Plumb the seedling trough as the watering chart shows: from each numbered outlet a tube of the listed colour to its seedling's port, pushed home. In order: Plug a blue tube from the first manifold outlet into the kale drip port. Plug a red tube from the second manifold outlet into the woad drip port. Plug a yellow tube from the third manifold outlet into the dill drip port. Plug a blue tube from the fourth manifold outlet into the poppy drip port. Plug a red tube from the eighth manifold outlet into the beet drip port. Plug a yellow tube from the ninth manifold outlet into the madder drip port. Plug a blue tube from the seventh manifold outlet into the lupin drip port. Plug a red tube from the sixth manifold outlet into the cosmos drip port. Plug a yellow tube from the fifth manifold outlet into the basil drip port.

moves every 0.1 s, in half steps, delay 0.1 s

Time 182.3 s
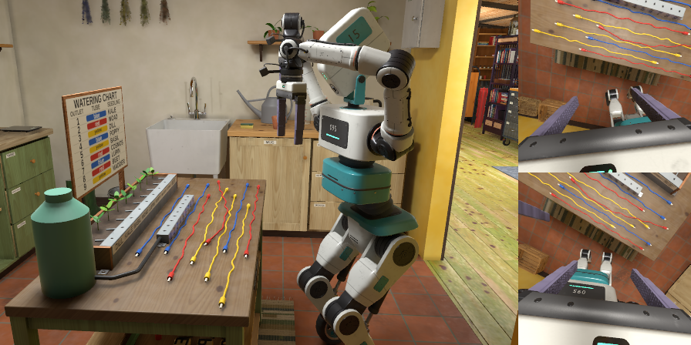C516 R527538632500600500469500595128e542496701 L523562562500600500469500595128e589508529

hold
B500500502
B500500508
B500500517
B500500526
L501500498 B500500534
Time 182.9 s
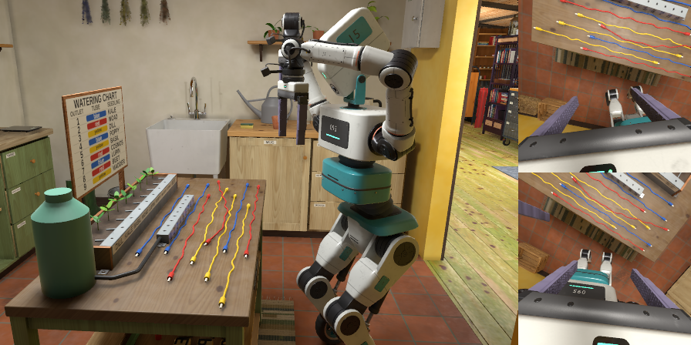C516 R528538630500600500467500594128e541496700 L525562560500600500466500594128e592508529

B500500541
R501500498 B500500548
B500500555
L501500498 B500500561
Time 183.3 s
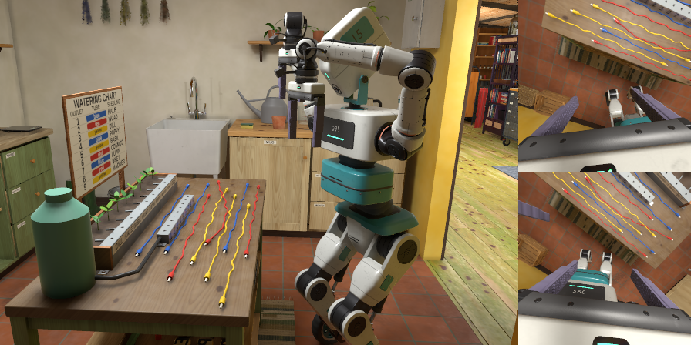C516 R529538621500600500456500590128e533496691 L535562550500600500455500589128e606508528

B500500566
B500500571
B500500575
B500500577
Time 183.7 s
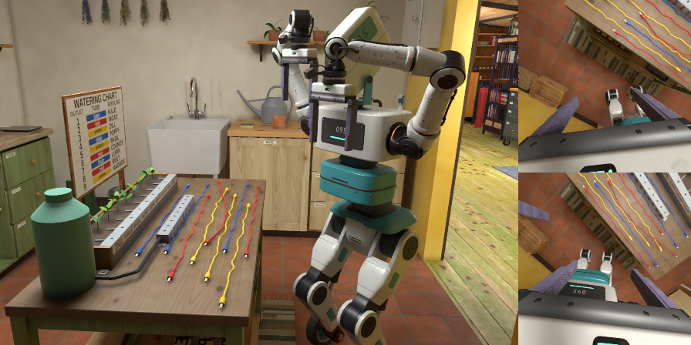C516 R534538606500600500439500579128e524496676 L553562538500600500438499579128e627508531

B500500579
B500500581
R501500498 B500500582
B500500581
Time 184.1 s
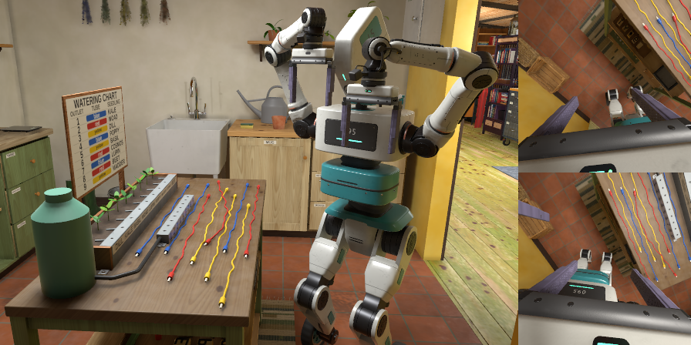C516 R543538590500600500421500562128e517496656 L579562529500600500421499562128e652508539

R500500500 B500500580
B500500578
B500500574
B500500570
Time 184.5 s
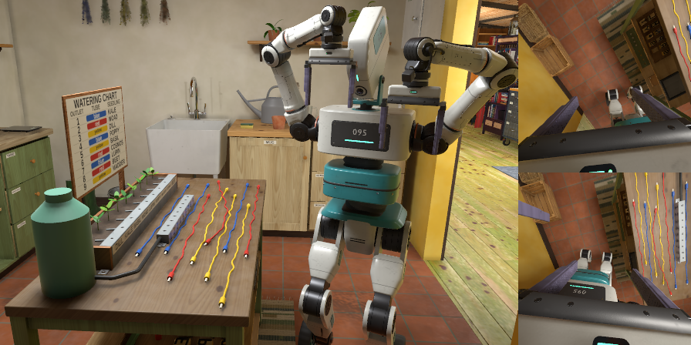C516 R556538577500600500409500541128e515496634 L606562526499600500409499540128e674508554

B500500565
B500500560
B500500554
B500500548
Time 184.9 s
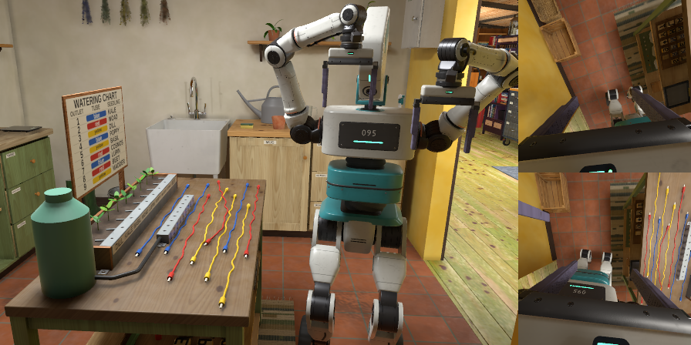C516 R569538568500600500402500522128e517496616 L628562529499600500402499521128e689508570

B500500540
B500500532
R497500500 B500500524
L497500500 B500500516
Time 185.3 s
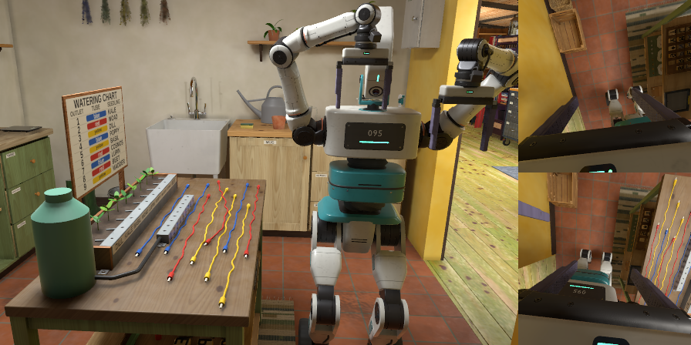C516 R578538565500600500400500509128e520496605 L641562533499600500400499509128e697508582

B500500508
L498500499 B506500502
B520500500
B534500500
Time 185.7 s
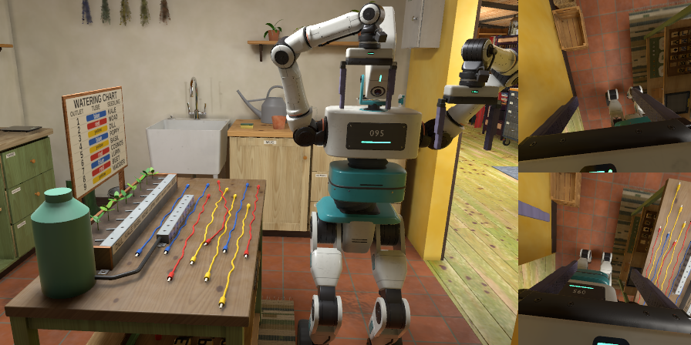C516 R580538564500600500400500506128e521496602 L644562534499600500400499506128e698508584

B540500500
B535500500
B521500500
B506500499
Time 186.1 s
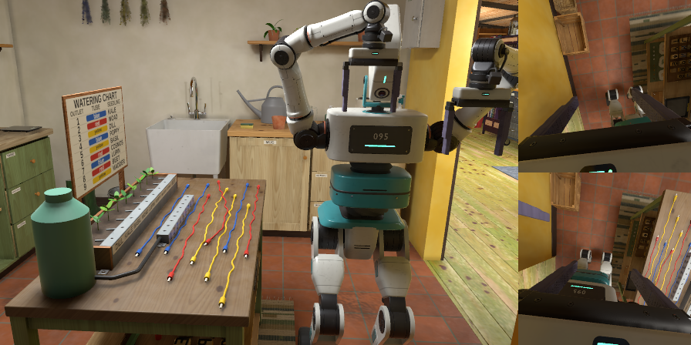C516 R579538547500600500400500506128e520496587 L643563517500600500400500506128e698508568

B500500494
B501500487
B504500480
L498502496 B506500473
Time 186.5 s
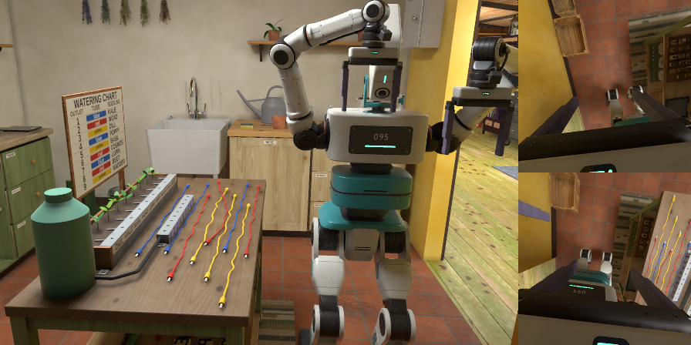C516 R578538547500600500400500508128e519496586 L641562515499600500400499508128e696508564

B507500467
R499500502 B508500461
B510499455
B511499448
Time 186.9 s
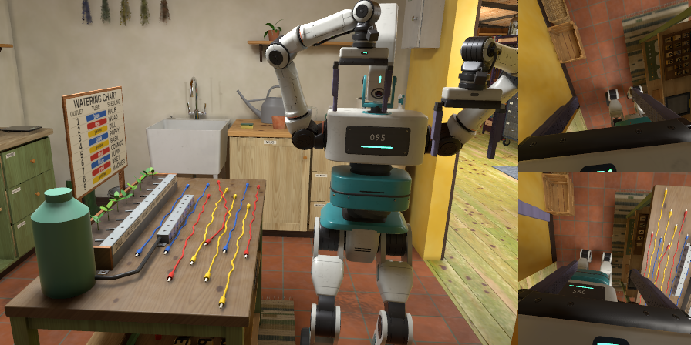C516 R570538546500600500402500518128e516496592 L630562509500600500401500517128e690508552

L497500500 B512499443
B513500439
R499500502 B514500434
B515499430
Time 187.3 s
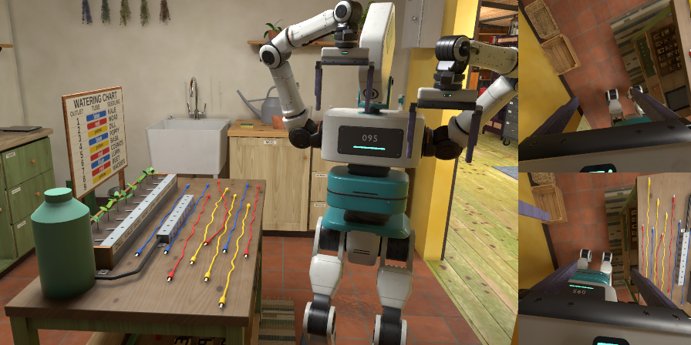C516 R558538548500600500406500534128e512496602 L610562501500600500406500534128e677508533

B516499426
B516499424
B516499421
L500500500 B517498419
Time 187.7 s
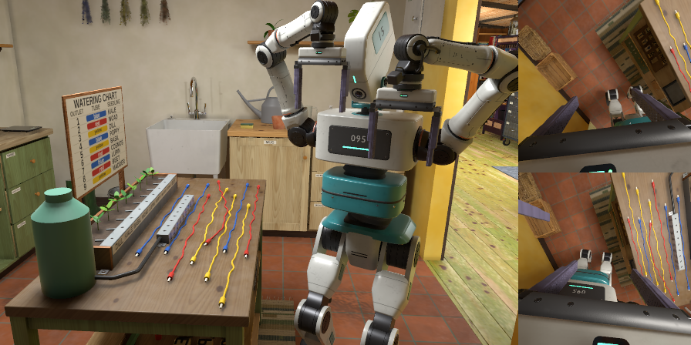C516 R542538553500600500416500554128e509497616 L583562495500600500416500554128e655508512

B518498417
B518499417
B517499416
B517498416
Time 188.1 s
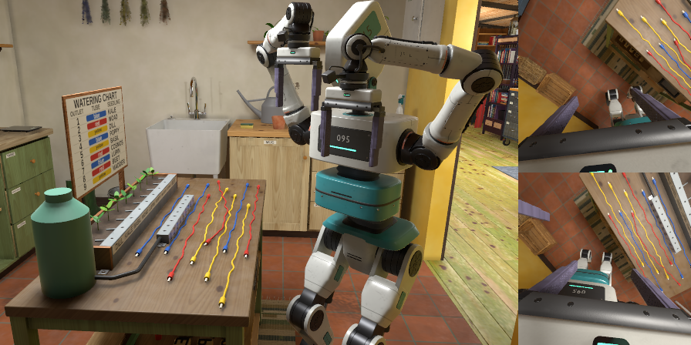C516 R525538563500600500432500573128e510497632 L551562497500600500432500573128e625508495

B517498417
B517499419
L500500500 B517499421
B516499424
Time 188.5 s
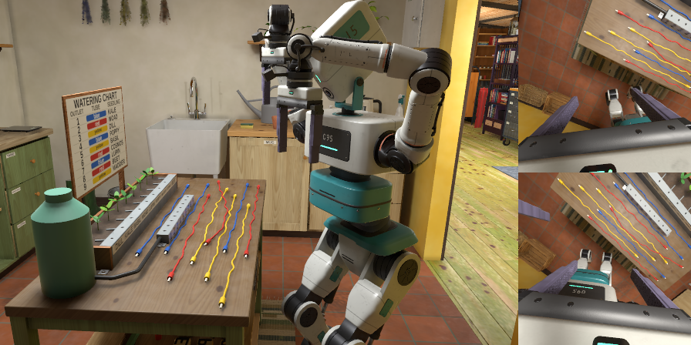C516 R512538577500600500453500588128e515497647 L520562506500600500453500588128e591508486

B515499427
B515499430
B514499434
B513499439
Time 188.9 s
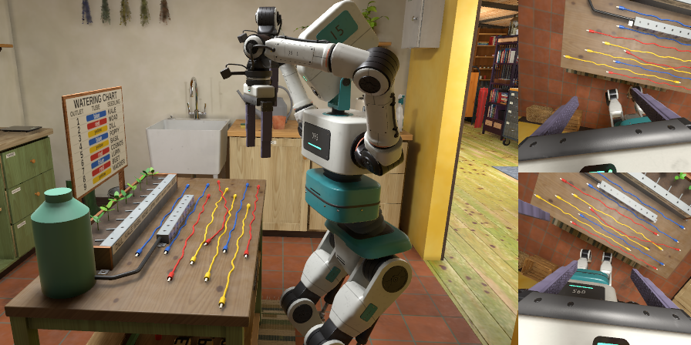C516 R504538591500600500474500597128e522497660 L496562521500600500474500596128e561508485

B512500444
B511500449
L501500498 B509500454
L501500498 B508499460
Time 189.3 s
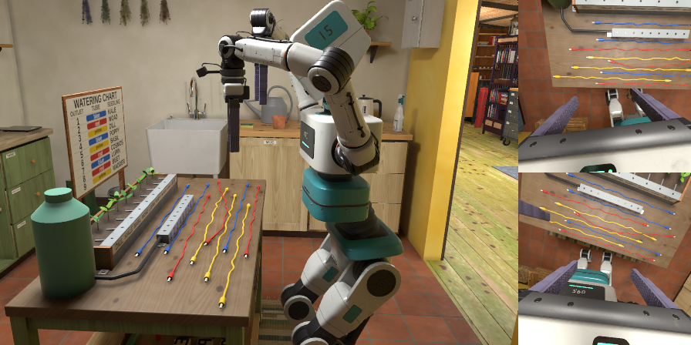C516 R500538603500600500491500600128e530497668 L479562536500600500491500600128e537508489

B507499467
B506500474
R500500497 B504500480
B502500487
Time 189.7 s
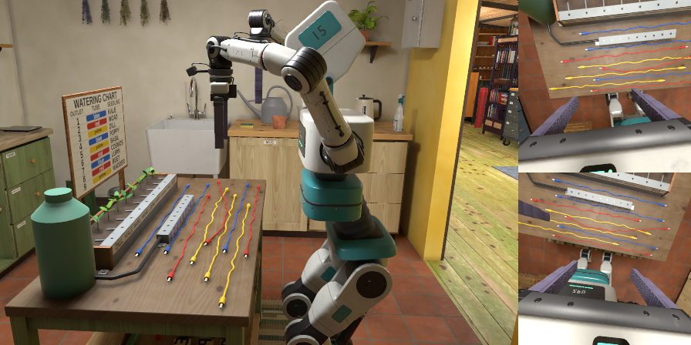C516 R499538611500600500502500600128e535497672 L471562546500600500501500600128e524508494

L501500498 B501500494
hold
hold
hold
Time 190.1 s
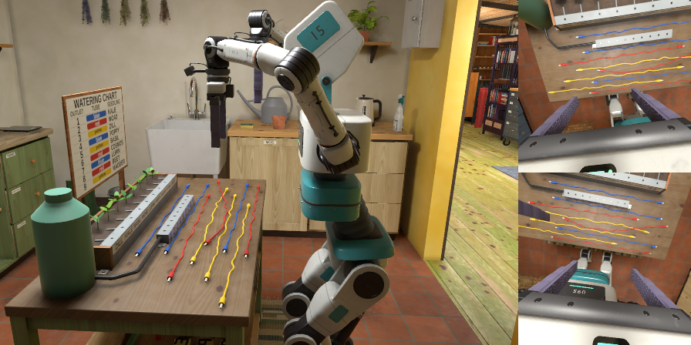C516 R499538613500600500504500600128e536496673 L470562548500600500504500600128e521508495

hold
R500502500 L500502500
R500514500e500514500 L500514500e500514500
R500530500e500530500 L500530500e500530500
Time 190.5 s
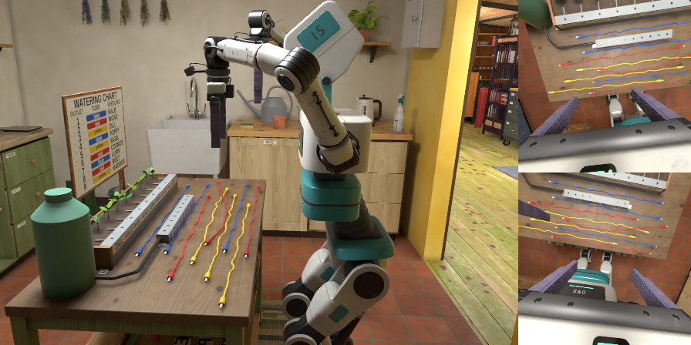C516 R499538613500600500504500600128e536496673 L470563548500600500504500600128e521508495

R500542500e500540500 L500542500e500540500
R500544500e499542502 L500546500e498542499
R500542500e499542502 L500542500e500542500
R500530500e500536497 L500530500e500536503
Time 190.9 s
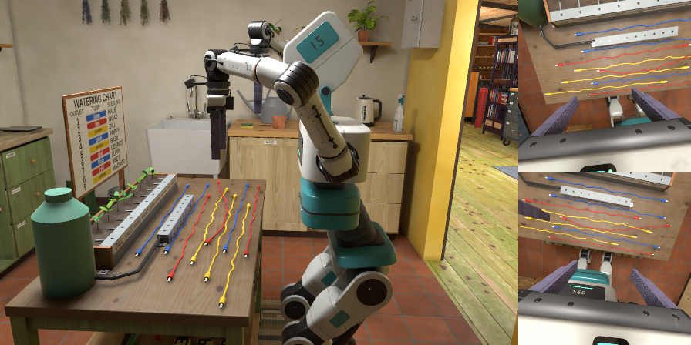C516 R499548613500600500504500600128e536504673 L470572548500600500504500600128e521516494

R500512500e501520496
hold
R500500500
hold
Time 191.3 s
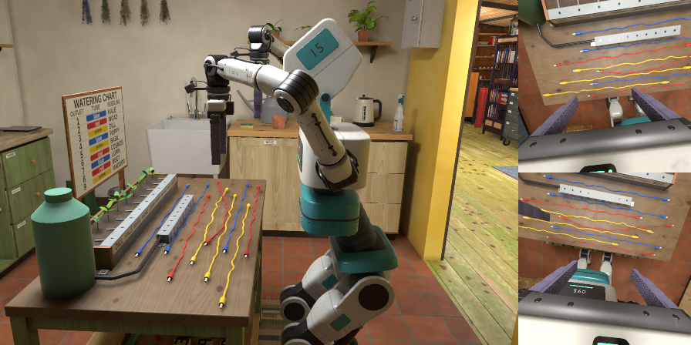C516 R499550613500600500504500600128e536509672 L470575548500600500504500600128e521521495

hold
hold
L496504499
L487514494497500503500
L475528490495498506500e484514492
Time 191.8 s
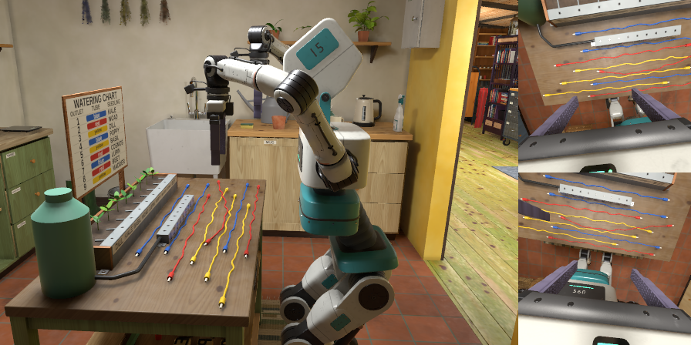C516 R499550613500600500504500600128e536509673 L469575548500600500504500600128e521521495

L463542485492498509500e473526486
L450554482490498515500e469534485
L440562482492500519500e465542482
L433566484494500523500e464548478
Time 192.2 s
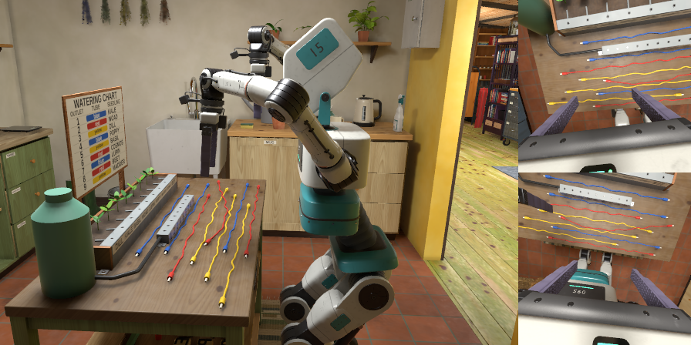C516 R498551613500600500504500600128e536509673 L460586545491599494502506600128e515526493

L429570486493500528500e462554477
L425570491496502530500e463562475
L424564498499504533500e467568473
L428558503502504535500e473570473
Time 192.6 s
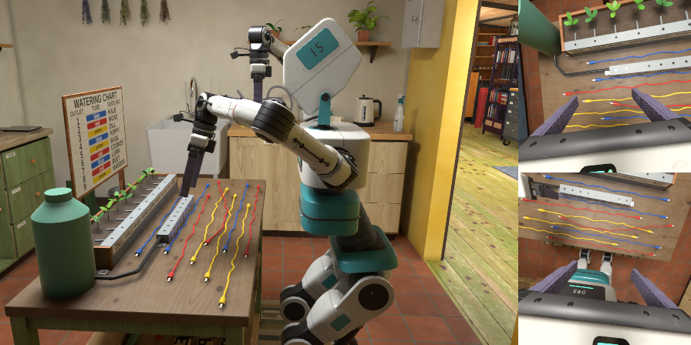C516 R498550613500600500504500600128e536509673 L444601542471595490501511599128e507537488

L432548507504506537500e479570472
L439538512507506536500e486566473
L449530515509506533500e492562475
L459520518510506532500e496560476
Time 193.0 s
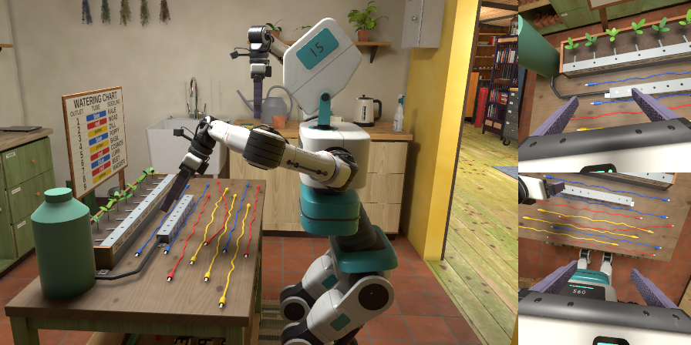C516 R498550613500600500504500600128e536509673 L430611544447585495502508600128e502552482

L466512516510506529500e501554477
L476506514508506525500e503542484
L483502512508504519500e504528488
L488500508506502512500e502522491
